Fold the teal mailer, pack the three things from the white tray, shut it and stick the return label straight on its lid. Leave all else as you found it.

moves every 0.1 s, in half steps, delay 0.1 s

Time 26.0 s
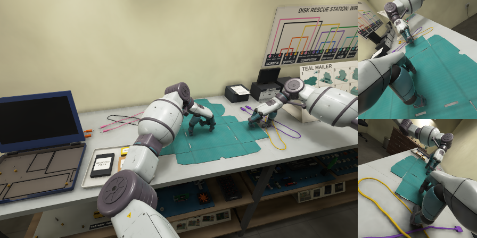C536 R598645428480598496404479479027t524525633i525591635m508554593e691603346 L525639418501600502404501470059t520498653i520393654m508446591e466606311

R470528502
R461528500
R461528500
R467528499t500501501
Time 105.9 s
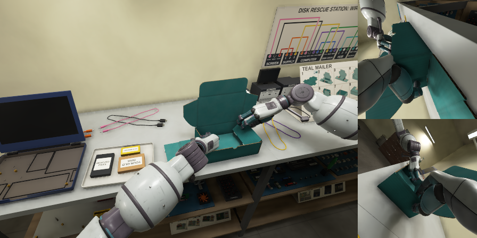C536 R575628411457587524413466466022t522537654i530580655m506579654e701611337 L521635400472542587405499470000t526457634i528439634m508442578e434619265

R488520499512514470500i500504500e498458514
R488520499516514473500i499499499e499462512
R488520499517512476500e497470510
R490520499516510479500e496480507
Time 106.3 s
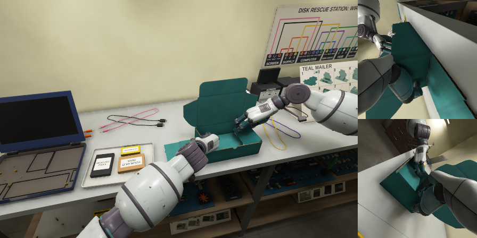C536 R574631411478591536405488472028t522537654i531590656m505579654e701603340 L521635400472542587405499470000t526457634i528439634m508442578e434619265

R492518500515508483500
R494514500509506490500
R495510503503502497500
hold
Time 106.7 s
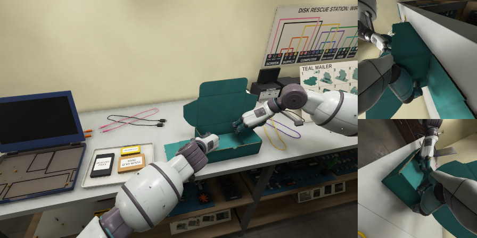C536 R574633411491588547403502478027t522536654i530589656m505580654e701600341 L521635400472542587405499470000t526457634i528439634m508442578e434619265

hold
Rt501509499i499493499m500492500
Rt502516498i500487498m501485493
Rt502521496i500484496
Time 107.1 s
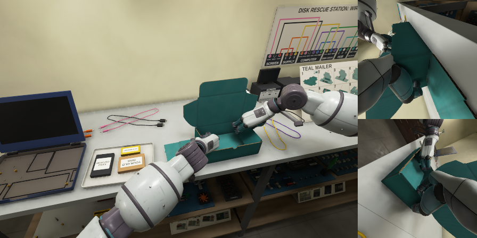C536 R574633411491588547403502478026t522537654i530587656m505579655e701600341 L521635400472542587405499470000t526457634i528439635m508442578e434619265

Rt503526493i501484495
Rt502526493i501484495
Rt501526493i500484494
Ri499484494
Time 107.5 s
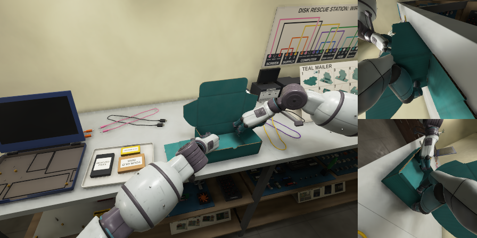C536 R574632411491588547403502478016t522539655i532577654m506573652e701600341 L521635400472542587405499470000t526457634i528439634m508442578e434619265

Rt500526493
hold
hold
R496516499508498502500
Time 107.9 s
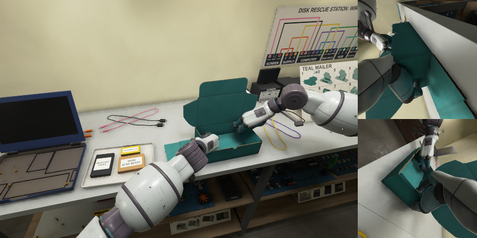C536 R574632411491588547402502478015t522539656i532576653m506572651e701600341 L521635400472542587405499470000t526457634i528439634m508442578e434619265

R499520498517498505500
R499520496522496510500
R501520498523492515500
R501520498524488517500
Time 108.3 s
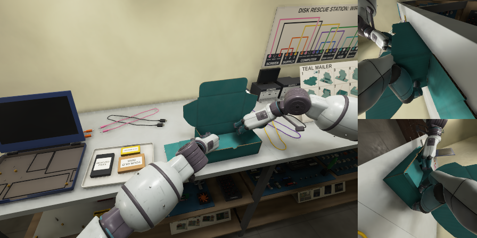C536 R574633411488582556402501478012t520540655i532574653m506571651e705602338 L521635400472542587405499470000t526457634i528439634m508442578e434619265

R502520501526488518500
R502520501527488516500
R504520501525488515500e534516468
R503520503522490512500e526514474
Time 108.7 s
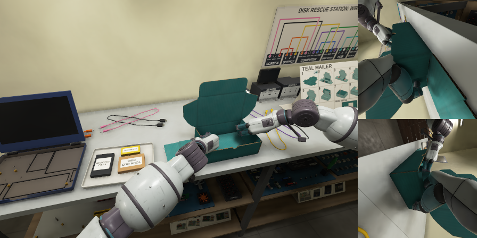C536 R575633410475568569404494471010t520541655i532574652m506570650e712607331 L521635400472542587405499470000t526457634i528439635m508442578e434619265

R503522505518492509500
R503524505515494506500
R505528505512496503500
R505530505508500500500
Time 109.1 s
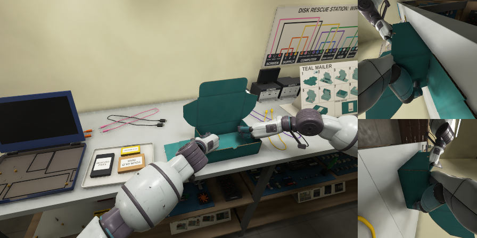C536 R576634410467556576406492466008t519543655i532573652m506571651e717609327 L521635400472542587405499470000t526457634i528439635m508442578e434619265

R505534505507502498500
R503540505505504495500
R502542507505506495500
R500546506506508493500
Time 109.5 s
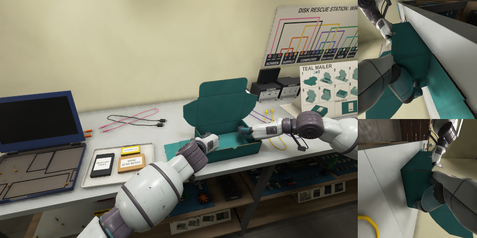C536 R576635410470555578405494468004t517546654i531570651m506571651e717611326 L521635400472542587405499469000t526457634i528439635m508442578e434620265

R498546506508512492500
R498546506509516490500
R498544508509518488500
R498542508
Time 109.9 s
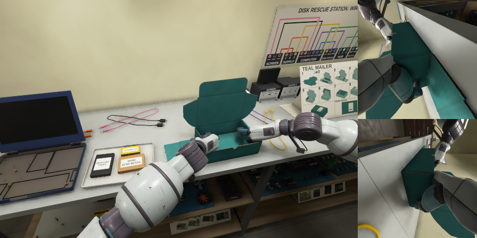C536 R576636410479555580403498476004t514547653i531571651m506571651e714614327 L521635400472542587405499470000t526457634i528439635m508442578e434620265

R500538508509506496500
R502538509
hold
Rt504499500i499493498m500495498
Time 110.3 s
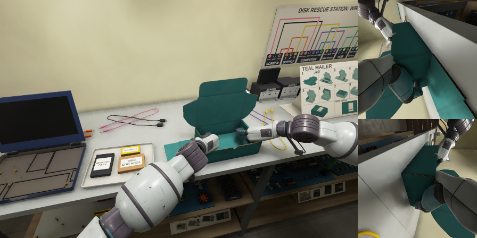C536 R576637410485555582402502480004t514546653i531570651m506571650e712616327 L521635400472542587405499470000t526457634i528439635m508442578e434620265

R500544506t501500500i500498499m500498499
R500548506t500501500i500501500m500501500
R502544507t499502499
Rt500502499i500502500
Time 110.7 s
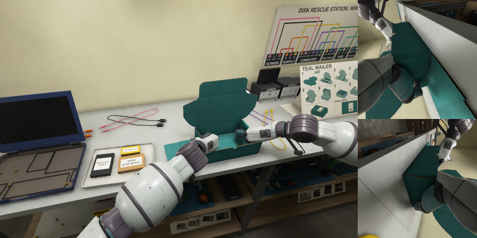C536 R576639409486558580402503481007t513543654i531570651m506571650e712616328 L521635400472541587405499470000t526457634i528439635m508442578e434620265

Rt501501499i500502500m500502500
Rt501499500i501504501m500504501
Ri501504501m500502500
Rt501500500i501505501
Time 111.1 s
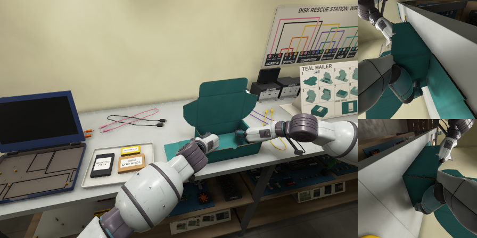C536 R576639409487559580402503481010t513542654i531571651m506574651e711616328 L521635400472541587405499470000t526457634i528439635m508442578e434620265

Rm500498500
Ri501505502m500498500
Rt508506499i498511504m500506504 Lt501484492i503511492
Rt508509500i498507504m500503504 L495518511t500494498i501504498
R502538509t506504500i499505503m500501503 L495516511t500501500i500499500m500500501
Ri500500502m500497501 L495514511m500499500
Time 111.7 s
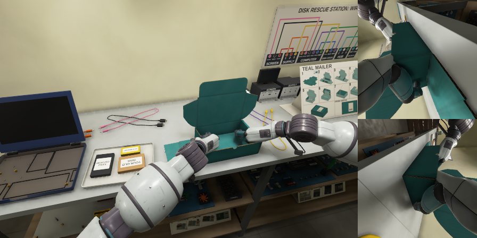C536 R576639409487559580402503481013t518544654i530577653m506577654e711616328 L521635400472541587405499470000t526457634i528439635m508443578e434620265

R500540506t502502499i500498501m500495500 L495512511t500501499m500499500
Ri500497501m500495500 L495510511t500501499i500499500m500500499
R502542507i501496500m500495500 L495508509510502501500t499503500i499497501m500501501
Ri501495500m500495500 L495504505497504497500t499506500i498490501m500502505
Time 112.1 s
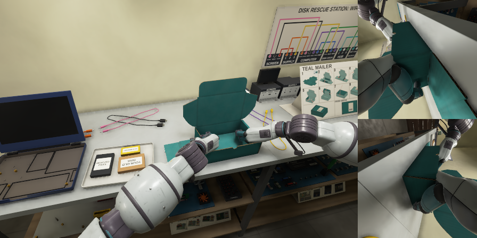C536 R576639409486558580402503481011t519542654i529575654m506572655e711616328 L520634400472539588405500470000t526459634i528437635m508442578e434620265

Ri501495500m500495500 L494498498482506491500t499509500i498486500m500501507
Ri501495500m500495500 L495492495472506488500t499511501i498485500m500501506
Ri501494500 L498490493466506489500t499510501i498487500m500503506
Ri501493499m500500499 L498490493462506488500t499509501i498489500m500502507
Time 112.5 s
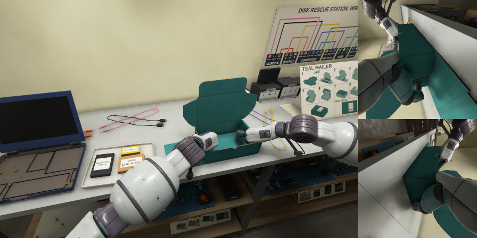C536 R575639409485558580402502481009t519540655i529572655m506567655e712617328 L520633399476550583404501472014t525468634i526423635m508444585e432613266

Rt503512497i500494498m500497498 L495488495462506488500t499508504i499490500m500501506
R506542508t504524493i500487495m500493497 L495486495462506488500t499505502
Rt505535487i500480491m501489495 L497480497460506487500t500501500m500500502
R504540507514500502500t506538485i500481491m501488494 L496474501460506487500t500499497m500500501
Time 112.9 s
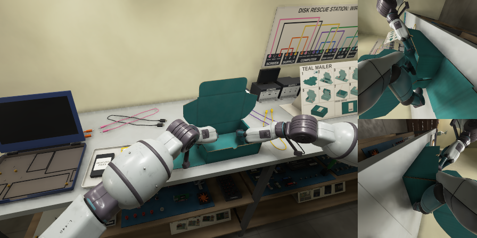C536 R575639409486558580402503481005t519541654i529567654m506567655e711617328 L520631395484571569403503475030t524478638i525410636m508446592e431603270

Rm501487494 L495470503461506485500t501498496
L491470502461506485500t500497497e512472532
L484470500461506485500
L458478493463506484500
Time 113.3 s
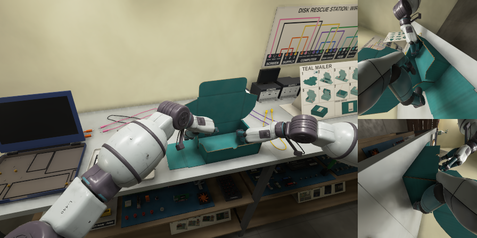C536 R575639409486558581402503481003t519542654i530566654m505566655e711617328 L519625393495588548403506478028t524476634i525409636m508446593e433597276

L433488486464504482500
L408498479464502480500
L395506475464502480500e487498478
L389518474466502480500e487500478
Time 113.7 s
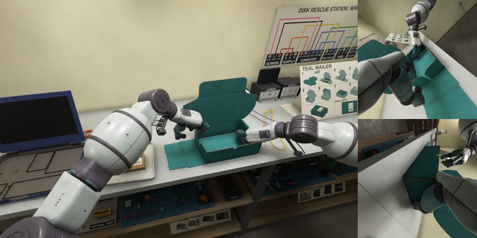C536 R575639409486558581402503481003t519542654i530566654m505566655e711617328 L508621389508596525403513479027t524475633i525409636m508446593e433596276

L398528478470502481500e492506483
L429550487478502488500
L462562496
L487550501
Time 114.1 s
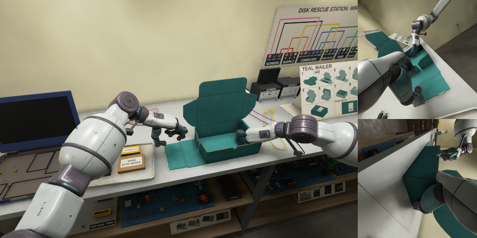C536 R575639409486558581402503481003t519542654i530566654m505566655e711617328 L489626382521598507405522477027t524475633i525409636m508446593e431597271

hold
hold
hold
hold
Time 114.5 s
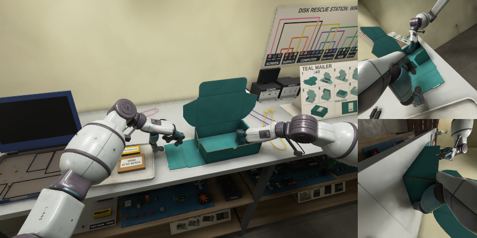C536 R575639409486558581402503481003t519542654i530566654m505566655e711617328 L487632382521598505405521477027t524475633i525409636m508446593e431600270

hold
L501502504
L501500502
hold
hold
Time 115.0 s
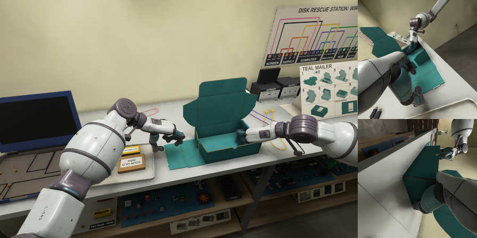C536 R575639409486558581402503481003t519542654i530566654m505566655e711617328 L487631381520598505405521477027t524475633i525409636m508446593e431599270

hold
R508532508 L505506505
R512526509 L511508507
R518524511 L512510508
R524526511 L512508508
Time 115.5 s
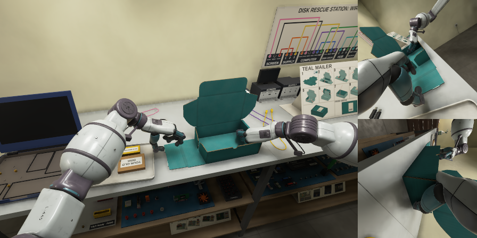C536 R575639409486558581402503481003t520543654i530566654m505566655e712617328 L488632382520598505405521477027t524475633i525409636m508446593e431600270

R526526511 L513506506
R523528513 L513506506
R522534512 L511508507
R518540511 L511508507
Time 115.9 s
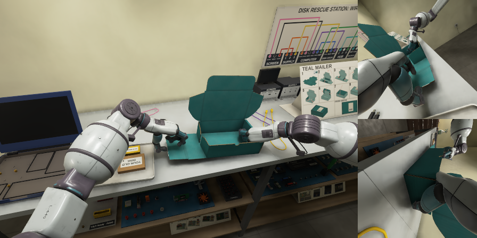C536 R578638409487557581402503482003t522543654i530567654m505565655e714616326 L490632382520598505405521477027t524475633i525409636m508446593e431600271

hold
L505506505
hold
hold
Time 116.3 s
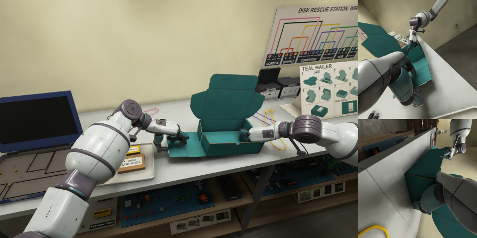C536 R579638410486557581402502482003t522543654i530568654m505565655e714616326 L491633382520598505405521477027t524475633i525409636m508446593e432601272

L500506516501504488500t501499500
L495508528504506478500e513520514
L492512535505508472500e518526519
L493510533505508472500e519526522
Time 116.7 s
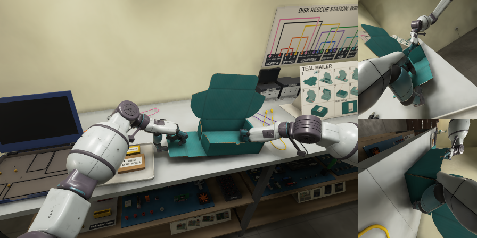C536 R579638410486557581402502482003t522543654i530568654m505565655e714616326 L491633385528596506406529480026t524474633i525409636m508446593e433603273

L506510522503506480500
L519506515501502490500
R510540509 L526504511499500496500
R506542510 L526504509501500496500
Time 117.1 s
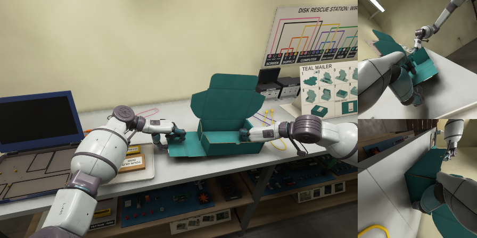C536 R579638410486557581402502482003t522543654i530568654m505565655e715616326 L492634389542591507411542485026t525474633i525409636m508446593e436607277

R502542509 L519506507
R500540508
R498540508
R496540507
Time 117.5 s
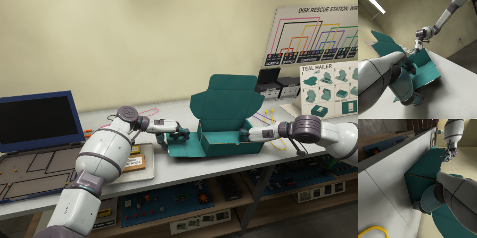C536 R579639410487557581402502482003t522543654i530567654m505565655e714616326 L496634389543590508411544485026t525474633i525409636m508446593e437608277

R496540507 L498504506498500499500t499500500
hold
Lt499501500
hold
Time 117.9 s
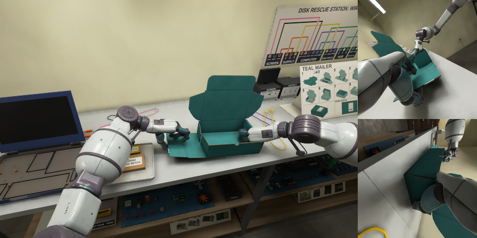C536 R578639410487557581402503483003t522542655i530566654m505564655e713617327 L496634389543590508411544485026t524474633i525409636m508446593e437608278

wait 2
L498506506
hold
Lt500499499
hold
L498506506
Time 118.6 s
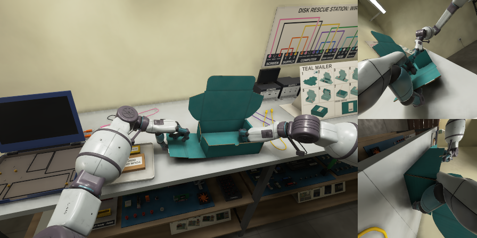C536 R578639410488557581402503483003t521542655i530566654m505564655e713617327 L496634389543590508411544485027t524475633i525409636m508446593e437608277

hold
R494540507
R492540506513496499500
R490540506511496497500 L501500504502500501500
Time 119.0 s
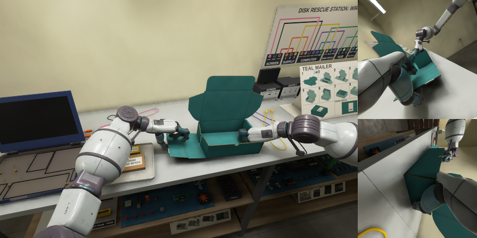C536 R578639410488557581402504483003t521542655i530566654m505564654e713617327 L496634389543590508411544485027t524475633i525409636m508446593e437609278

R486540505512496495500 L505492505507500504500
L511480505509500506500t500500501
R494538507513498499500 L518466509504500507500
R498538508512498501500 L526456511500500508500e499470512
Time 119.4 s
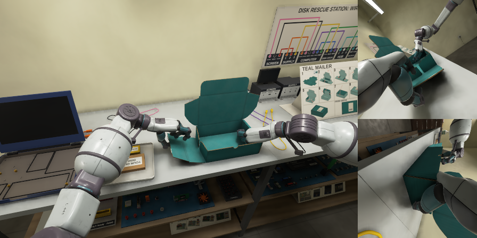C536 R576639409489557582402508481003t521542655i530565653m505565655e711616329 L497630390540591512410542486027t524475633i525409636m508446593e436608277

L536452512499500510500e502464521
L546454513497500512500e506466522
L554456515497498512500t500499499
L557462518497498512500
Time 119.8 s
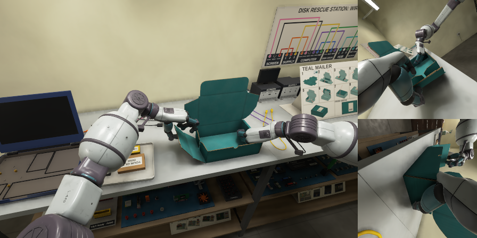C536 R576639409489557582402508481003t521542655i530565653m505565655e711616329 L505620391534594511407535486027t524475634i525409636m508446593e437601280

L562468517499500512500
L568476518497500512500e521472537
L569482519497500512500e523472537
L571492520497500512500e525480536
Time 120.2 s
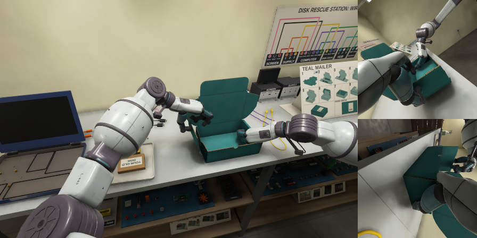C536 R576639409489557582402508481003t521542655i530565653m505565655e711616329 L518613393525596509405527485026t524474633i525409636m508446593e440596288

L572504518499500512500e527482538
L570514517499498512500
L564526517498498514500
L554538515498498516500
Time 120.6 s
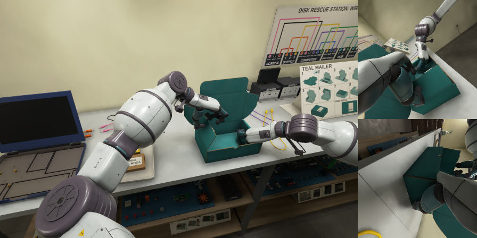C536 R576639409489557582402508481003t521542655i530565653m505565655e711616329 L532614396517598508403518484027t524475633i525409636m508446593e446592296

L542548512495500517500
L528548510496500515500
L518542509499500512500
L506530508500498508500
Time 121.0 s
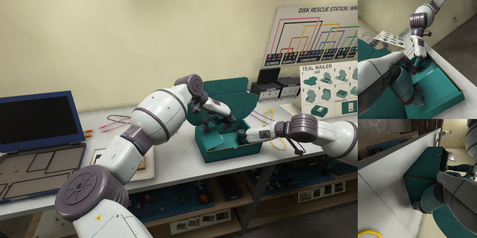C536 R576639409489557582402508481003t521542655i530565653m505565655e711616329 L540621397505600506402506483026t524474633i525409636m508446593e452591302

L502518507
hold
hold
Lt500501501
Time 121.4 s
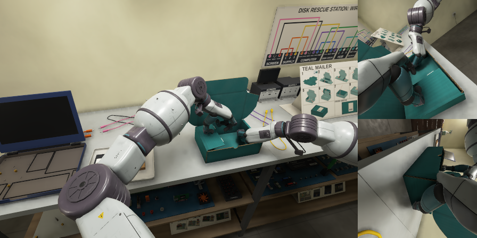C536 R576639409489557582402508481003t521542655i530565653m505565655e711616329 L540624397502600506402503483026t524474633i525409636m508446593e453591303

L493498502499500498500e492494492
L485484496500496494500e482492483
L470470490501494488500t500501501e469494469
L455464483502494484500
L436466485503496482500
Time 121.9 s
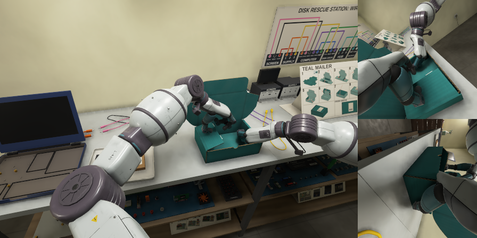C536 R576639409489557582402508481003t521542654i530565653m505565655e711616329 L538620396506600507402507481026t524474633i525409636m508446593e450590300

L419474484503498480500
L409488485504500476500e455522438
L405506484504502470500t500500499e457536430
L403516484505502466500e461546429
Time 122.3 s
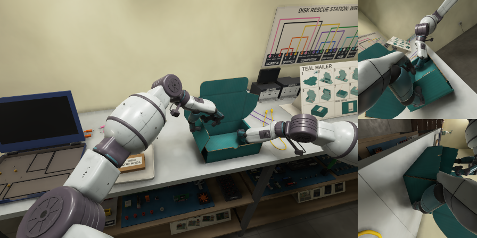C536 R576639409489557582402508481003t521542655i530565653m505565655e711616329 L524613391519598511404521480027t524475634i525409636m508446593e440593288

L403520484505502466500e468548433
L402516486507502467500e473542439
L402512486509502467500e480538445
L399516489514502473500e484536452
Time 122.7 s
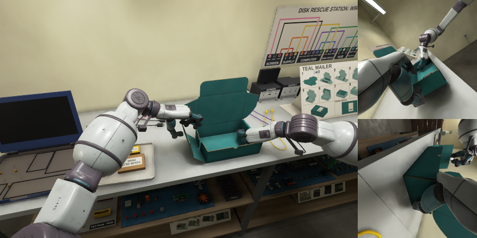C536 R576639409489557582402508481003t521542655i530565653m505565655e711616329 L505614387542590515412544483027t524475633i525409636m508446593e433601274

L397520497522504479500e490534460
L402526500525504484500e494530469
L418524504524504488500e499526479
L445520506519502493500e499516487
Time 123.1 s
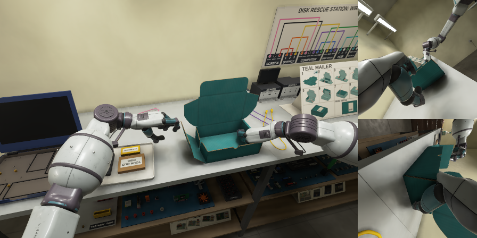C536 R576639409489557582402508481003t521542655i530565653m505565655e711616329 L485616385556579527420559492027t524475633i525409636m508446593e431608265

L473512507
hold
hold
hold
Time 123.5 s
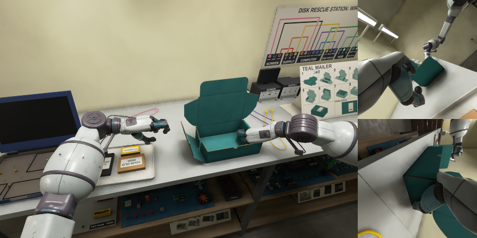C536 R576639409489557582402508481003t521542654i530565653m505565655e711616329 L478617385559574533422562498027t524475633i525409636m508446593e430610264

Lt500500502i500498502m500500501
Lt501506510i499490511m499499514
Lt501520518i501476518m498487538
Lt499531517i503470515m498452556
Lt500532509i505476507m498429545
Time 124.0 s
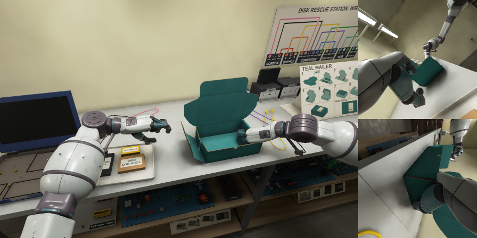C536 R576639409489557582402508481003t521542654i530565653m505565655e711616329 L478618385558574533422562498041t525482644i524397648m508445610e430610264

Lt498520501i505489501m499438522
Lt498508499i503494499m500469503
Lt497502499m500489499
hold
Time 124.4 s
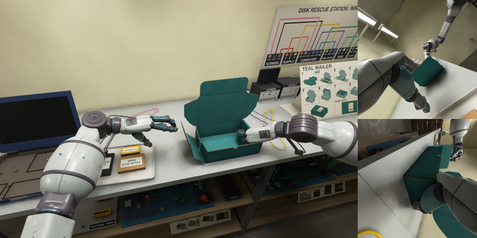C536 R576639409489557582402508481003t521542655i530565653m505565655e711616329 L478618385558574533422562498119t523513652i530373654m505373655e430610264

Lt501492501i500496498m500507499
Lt503483502i501501500m500517501
Lt504478503i501507502m500517501
Lt503479501i501504501m500516500
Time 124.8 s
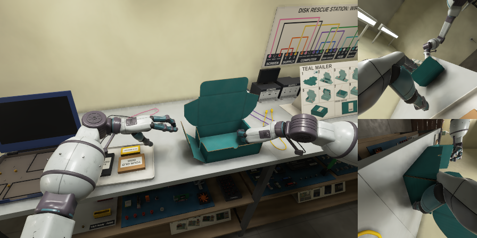C536 R576639409489557582402508481003t521542654i530565653m505565655e711616329 L478618385558574533422562498109t523505653i530374655m506379654e430610264

Lt503483499m500515499
Lt502490499m500514499
hold
Lm500505500
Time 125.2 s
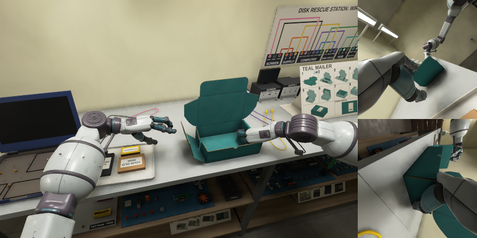C536 R576639409489557582402508481003t521542655i530565653m505565655e711616329 L478618385558574533422562498071t527483654i531382657m506399654e430610264

hold
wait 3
Lt494499500i500492498
Li500495499
Li500497499
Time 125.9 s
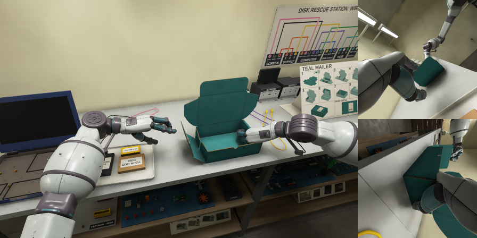C536 R576639409489557582402508481003t521542655i530565653m505565655e711616329 L478618385558574533422562498068t526481654i531381657m506404654e430610264

Li500502500
Li500504501
Li500507501
Li500507501
